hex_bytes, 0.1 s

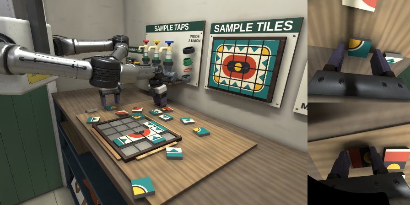R 43 317 947, 22 96 16, 59 0 -80, 47. L -214 303 885, 0 100 0, -82 0 -58, 60. Base. Camera 352, 1 32 95, 100 -2 0

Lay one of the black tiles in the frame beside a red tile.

7F87FB7F18008008009628008008008008008005C9800800800
